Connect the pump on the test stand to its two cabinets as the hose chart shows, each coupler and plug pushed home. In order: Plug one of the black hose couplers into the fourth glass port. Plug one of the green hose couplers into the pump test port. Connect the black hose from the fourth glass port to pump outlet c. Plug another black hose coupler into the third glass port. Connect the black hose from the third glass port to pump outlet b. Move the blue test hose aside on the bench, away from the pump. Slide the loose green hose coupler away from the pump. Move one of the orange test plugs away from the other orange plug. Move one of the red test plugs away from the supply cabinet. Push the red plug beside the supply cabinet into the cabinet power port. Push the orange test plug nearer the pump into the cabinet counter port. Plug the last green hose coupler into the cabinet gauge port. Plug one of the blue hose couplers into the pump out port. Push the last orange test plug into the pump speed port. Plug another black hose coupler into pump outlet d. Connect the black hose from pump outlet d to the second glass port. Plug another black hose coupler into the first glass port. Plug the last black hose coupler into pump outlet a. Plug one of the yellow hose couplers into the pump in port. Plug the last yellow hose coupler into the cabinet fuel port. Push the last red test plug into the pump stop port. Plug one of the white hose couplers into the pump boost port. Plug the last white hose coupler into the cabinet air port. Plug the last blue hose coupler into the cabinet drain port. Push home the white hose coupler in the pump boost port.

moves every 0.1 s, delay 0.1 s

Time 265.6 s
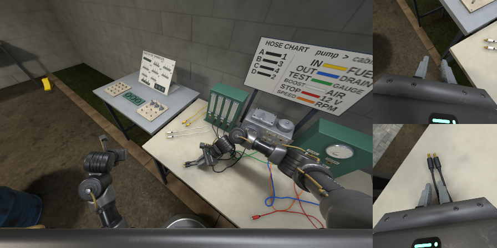C548 R518677330443582492486500599017e605612299 L416647335483577562598508517031e448647242 E500548

R500503500
R500501500
hold
R500500500500500500517
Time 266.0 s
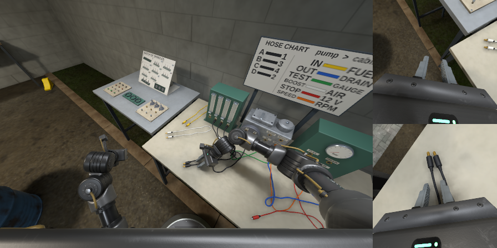C548 R518679330443582492486500599027e604613298 L416647335483577562598508517031e448647242 E500548

R498500500
R496500500500500500505
R490500499
R485499498
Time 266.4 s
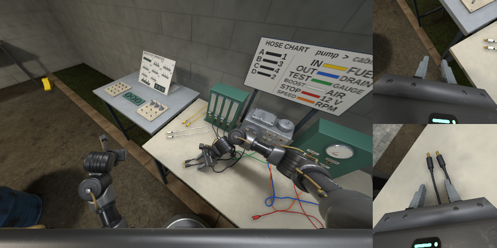C548 R517679330443582492486500599046e604613299 L416647335483577562598508517031e448647242 E500548

R481499497
R480500496500500500493
R481500496
R481500496500500500487
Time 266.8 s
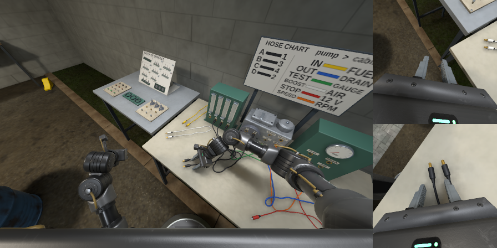C548 R510679329443582492486500599042e599615300 L416647335483577562598508517031e448647242 E500548

R484500497
R487500498
hold
hold
